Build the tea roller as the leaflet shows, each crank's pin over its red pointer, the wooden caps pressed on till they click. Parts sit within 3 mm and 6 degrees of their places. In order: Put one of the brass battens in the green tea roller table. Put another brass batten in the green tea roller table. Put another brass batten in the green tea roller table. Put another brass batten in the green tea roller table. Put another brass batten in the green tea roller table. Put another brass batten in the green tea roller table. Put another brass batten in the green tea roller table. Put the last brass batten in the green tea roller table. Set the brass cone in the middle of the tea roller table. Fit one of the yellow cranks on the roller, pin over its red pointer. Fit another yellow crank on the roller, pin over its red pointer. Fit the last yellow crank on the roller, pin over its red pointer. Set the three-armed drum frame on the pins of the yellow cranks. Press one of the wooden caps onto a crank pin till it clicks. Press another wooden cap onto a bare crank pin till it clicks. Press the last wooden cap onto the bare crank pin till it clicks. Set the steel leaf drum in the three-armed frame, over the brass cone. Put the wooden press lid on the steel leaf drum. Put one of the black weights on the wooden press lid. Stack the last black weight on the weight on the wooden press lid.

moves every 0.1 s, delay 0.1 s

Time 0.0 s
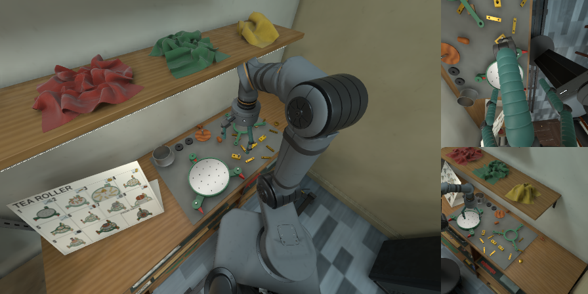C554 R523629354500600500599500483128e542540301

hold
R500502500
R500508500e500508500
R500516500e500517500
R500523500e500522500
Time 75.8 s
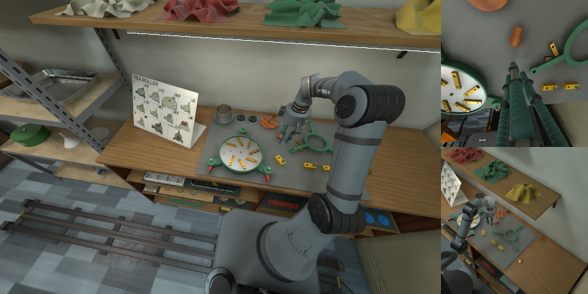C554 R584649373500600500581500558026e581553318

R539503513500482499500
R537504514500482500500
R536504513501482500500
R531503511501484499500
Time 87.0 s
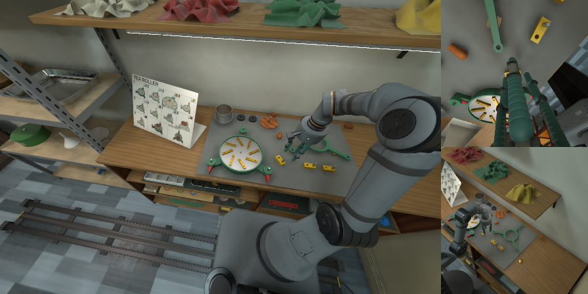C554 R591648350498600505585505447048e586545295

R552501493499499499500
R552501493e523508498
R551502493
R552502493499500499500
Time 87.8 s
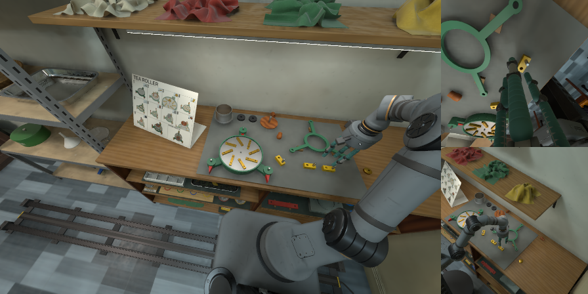C554 R637649343498600502585503448048e607551296

R552502493499500498500
R552502493499500498500
R552501493
R552501493500499499500
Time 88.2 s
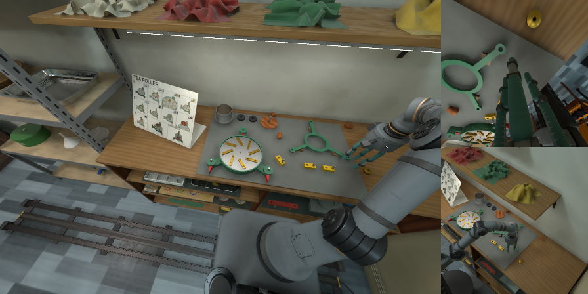C554 R659649340499600501586501449048e619558298

R553502493
R551504494
R540509496499500498500
R528515497
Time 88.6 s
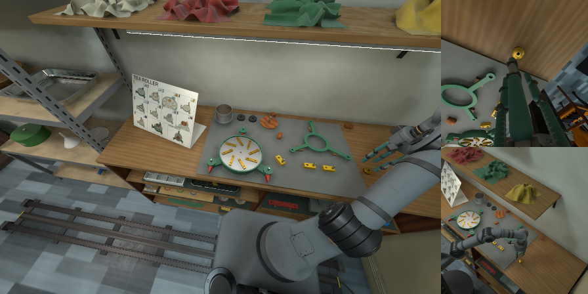C554 R681651337499600500586501449048e632571302

R515516499
R507514500
R502509501
R501505501
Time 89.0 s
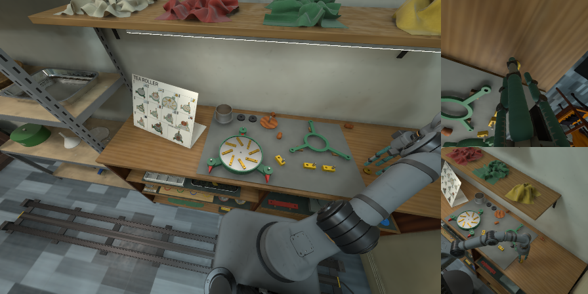C554 R687657336500600500586500450048e638579304

R500502500
hold
hold
hold
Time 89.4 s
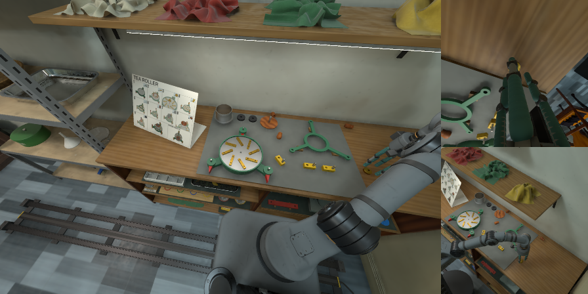C554 R687658336500600500586500449048e638579304

R500507501
R500514500500499500500
R500516500e503507497
R500514500
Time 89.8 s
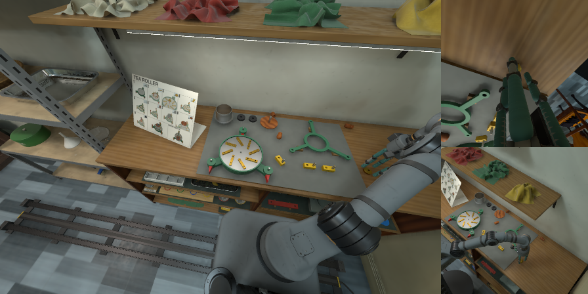C554 R687662336500600500587500450048e638579304

R500509499
R500505500
R500502501
hold
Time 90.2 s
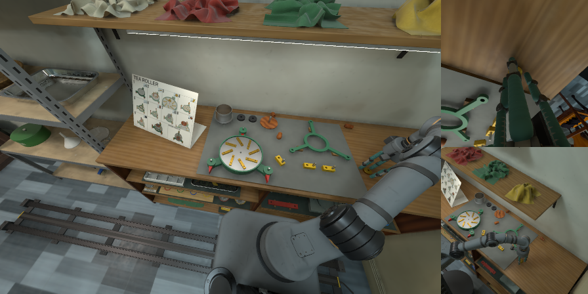C554 R687666336500600500587500450048e639581303

R500500500
R500500500500500500474
hold
R500500500
hold
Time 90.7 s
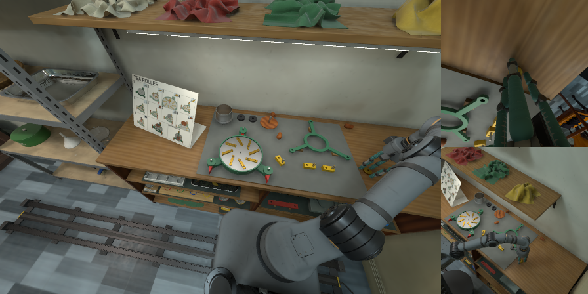C554 R687666336500600500587500450042e639582303

hold
hold
hold
hold
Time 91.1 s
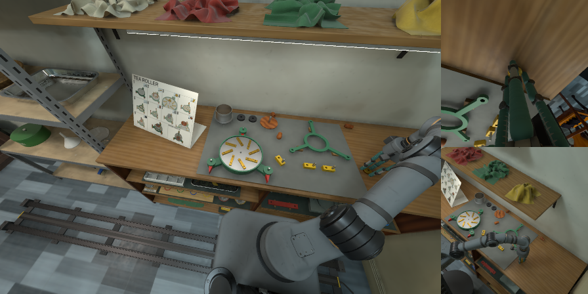C554 R687666336500600500587500450033e639582303

hold
hold
R500492500
R499483500
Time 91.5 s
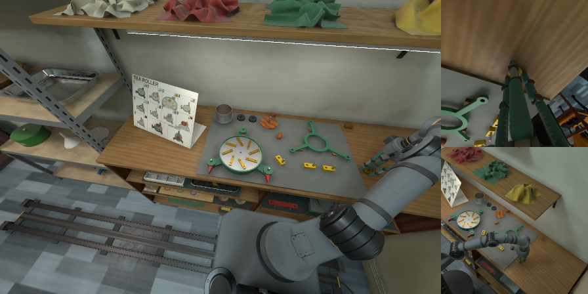C554 R687666336500600500587500450033e639582303

R494472501
R488466502
R473468503
R459475505
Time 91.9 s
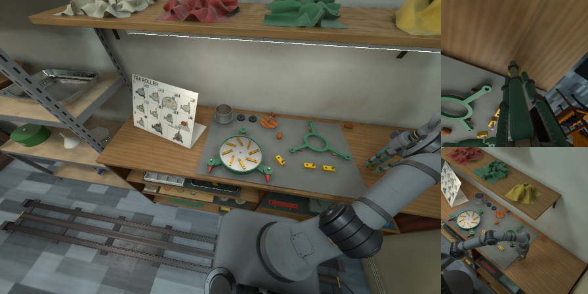C554 R684655337501600500587499450033e636576303

R451485506
R448494507
R447499507
R447500507
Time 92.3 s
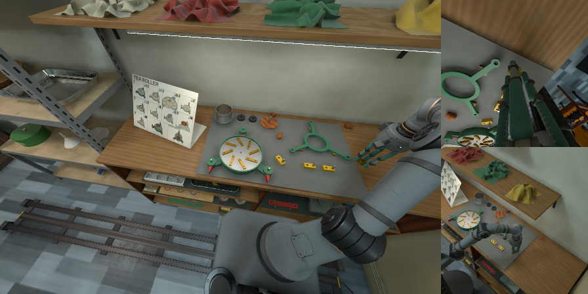C554 R665648340501600500587499450033e622561299

R447500506
R447499507e474487495
R447499507e476491495
R447499507e475490497
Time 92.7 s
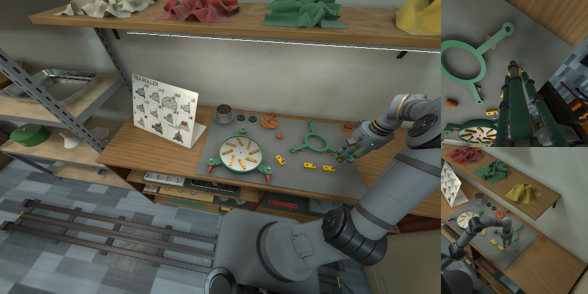C554 R642648343501600500587499450033e609553297

R448499507
R447499508
R446500507
R447499506
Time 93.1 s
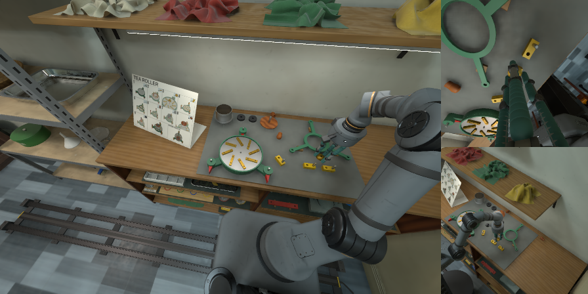C554 R618647346501600500587499450033e598548296

R447499507
R448499507
R448500507
R447500507
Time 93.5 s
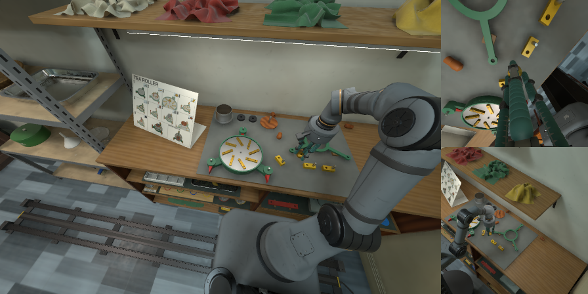C554 R595647349501600500587499450033e588546297

R447499507
R447499507
R447499507
R447499507
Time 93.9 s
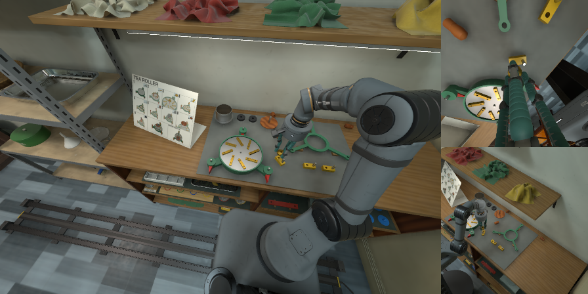C554 R572647352501600500587499450033e578545300

R447499507
R448499507e477506513
R447499508
R450500506
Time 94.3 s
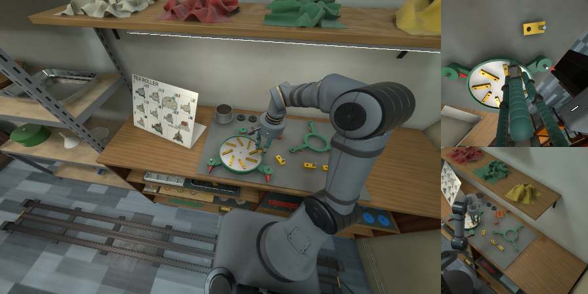C554 R549647355501600500587499450033e568546306

R456501506
R466502505
R480506503
R491510501
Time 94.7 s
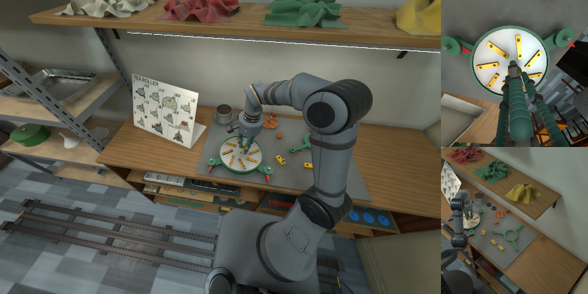C554 R530647358501600500587499450033e557549312

R497509501
R500505500
hold
hold
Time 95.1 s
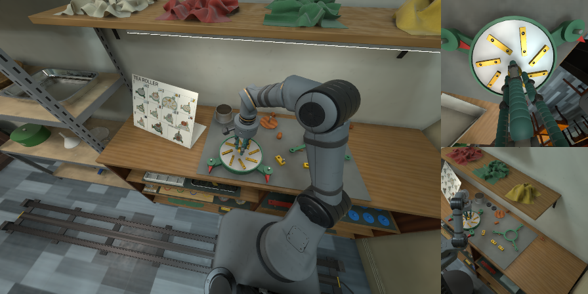C554 R527651358500600500587500450033e555550313

R500500500
hold
hold
R500501500
R500502500
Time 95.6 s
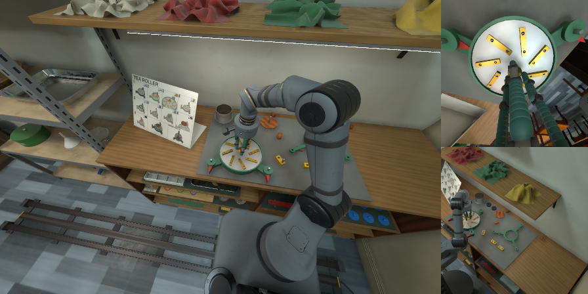C554 R527651358500600500587500450033e555550313

R500503500
R500503500
R501504500
R501504500
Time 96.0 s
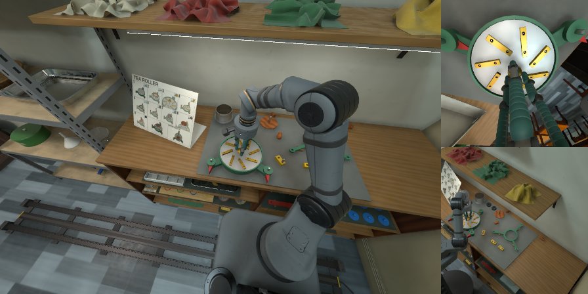C554 R527652358500600500587500450033e555550314

R500503500
R499503500
R499504500
R500504500
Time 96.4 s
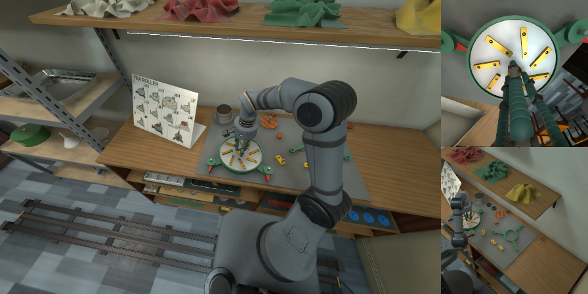C554 R527654358500600500587500450033e555551314

R500503500
hold
hold
R500500500
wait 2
R500500500501500500510
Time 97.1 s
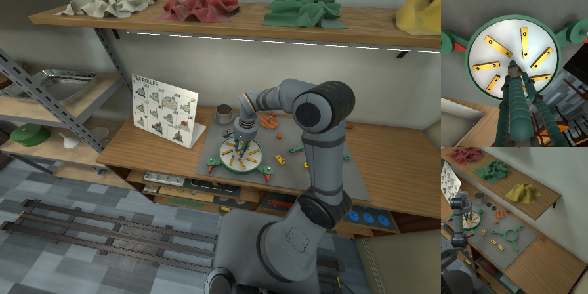C554 R527655358500600500587500450033e554551315

R500500500501500500508
hold
hold
hold
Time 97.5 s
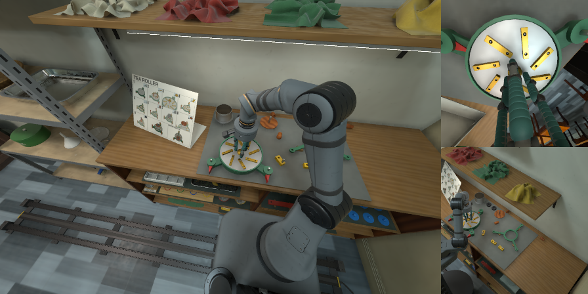C554 R527655358500600501587501450041e554551314

hold
R500493500
R501485499
R508480498
R517478496500501500482
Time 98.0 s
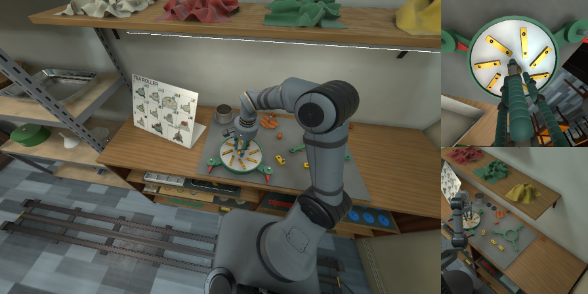C554 R527652358500600501587501450041e555550313

R531484493499502500500
R542492490499503500500
R548497489499503500500
R547497488500503499500
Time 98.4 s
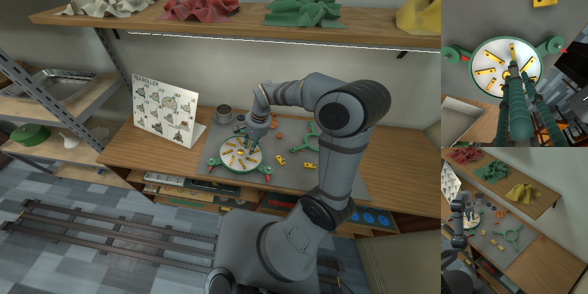C554 R540645355500600501585501448029e564546307

R546497489500503499500
R546497489499503500500
R546498489499503500500
R546498490499503499500
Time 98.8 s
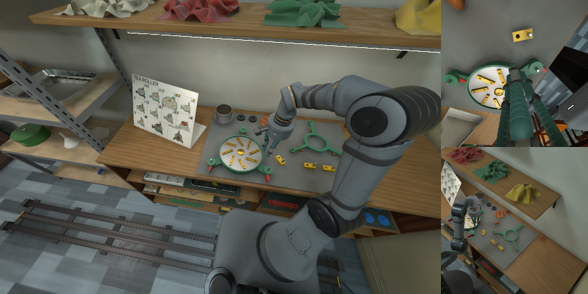C554 R560644350500600501583501444023e574544299

R539499491500503499500
R530501493
R518506496
R508510498
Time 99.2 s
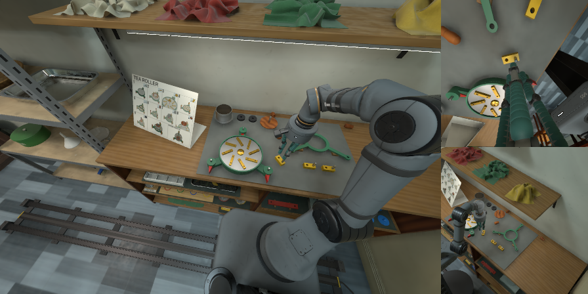C554 R577644346500600501581501441023e581543293

R502509500
R500505500
R500502500500501500500
hold
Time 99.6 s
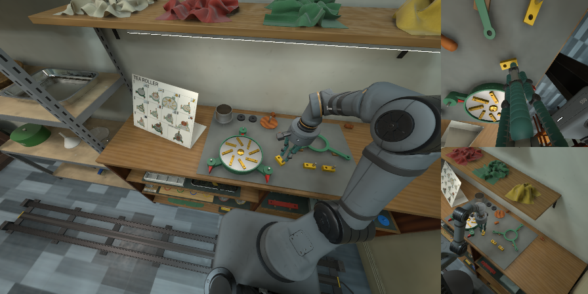C554 R579647346500600500581500441023e582544294

hold
R499504500500499500500
R499510500499499500500
R500517501
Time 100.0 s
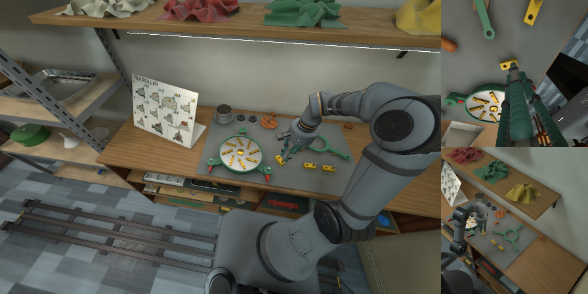C554 R579648346500600500581500441023e582544295

R501520501
R501517500500499500500e502507506
R500511500
R500506499
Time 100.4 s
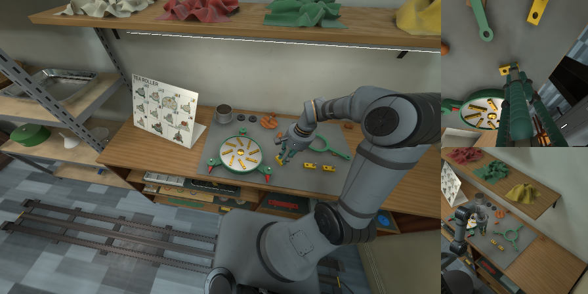C554 R579655346500600499581499442023e582546299

R500503500
R500502501
hold
hold
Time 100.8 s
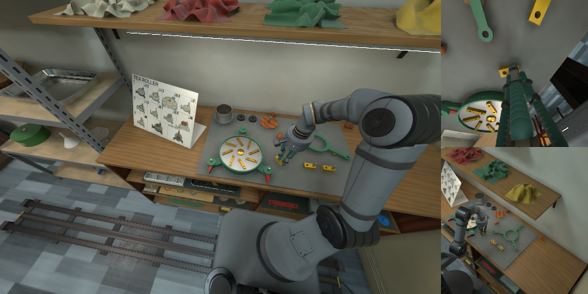C554 R579657346500600499581499442023e582547300

R500499500500500500477
hold
hold
hold
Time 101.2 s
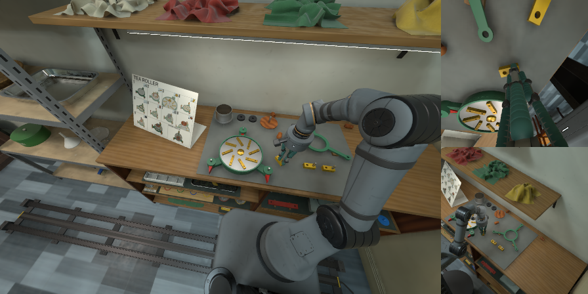C554 R579657346500600499581500442015e582547300

hold
hold
hold
hold
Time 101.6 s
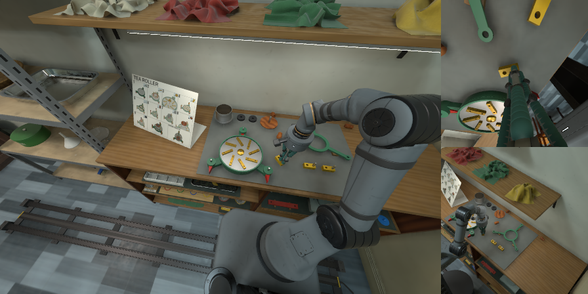C554 R579657346500600499581500442009e582547300

hold
hold
R500492500
R499484499500501500500
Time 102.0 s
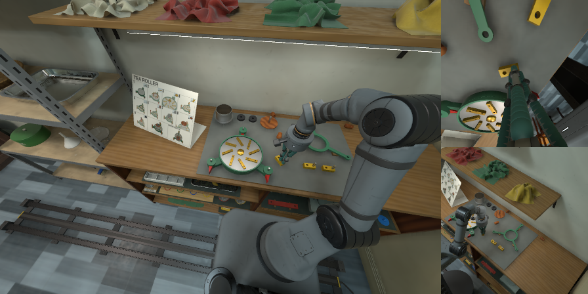C554 R579657346500600499581499442008e582547300

R494476495500504500500
R488472490500508500500
R482477484500513500500
R478486480500516500500
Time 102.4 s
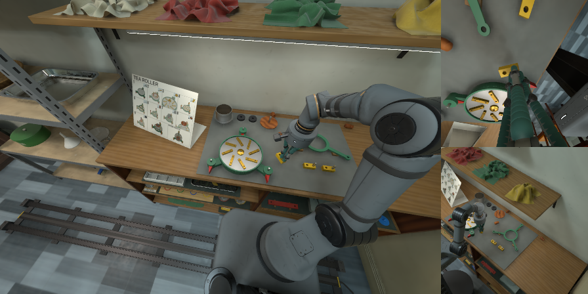C554 R576646343500600500576500435008e581544293

R476490479499517500500
R476490478499518500500
R476490478499518501500
R477491479500517501500
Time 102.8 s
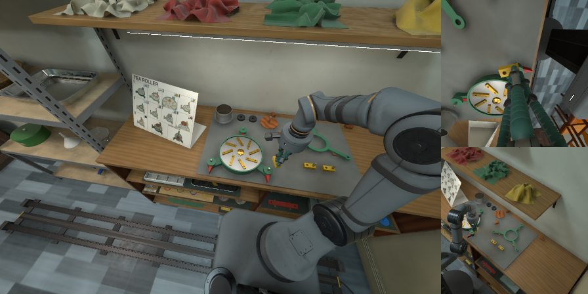C554 R566642334501600500556500417008e580541284

R480493481499515501500
R485496486499512500500
R491503492499507500500
R495509496500504500500
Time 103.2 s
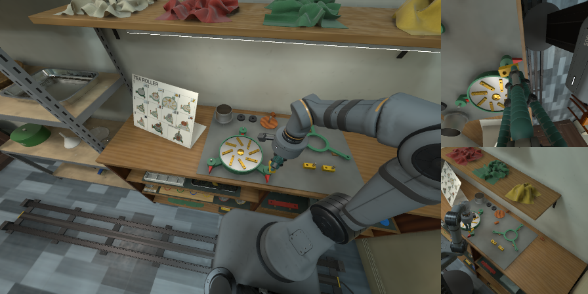C554 R558639327501600500538500408008e580540279

R498509498500502501500
R499505499
hold
hold
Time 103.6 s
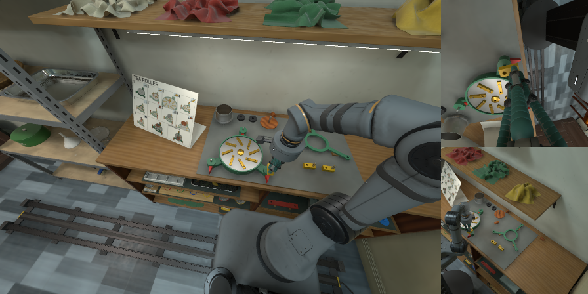C554 R557643326500600500536500407008e579540279

hold
R500500501
R500502501
R500503500500499500500
R501503500
R501503500
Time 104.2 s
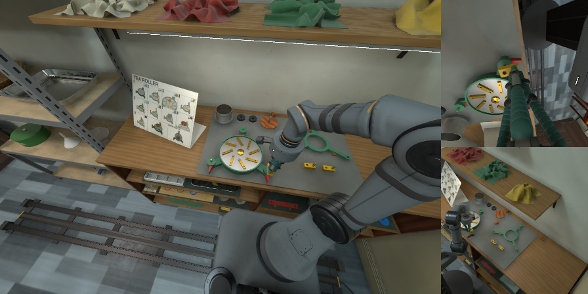C554 R557643326500600500536500407008e579540280

R500504500501500500500
R500505500
R500505500
R500505500
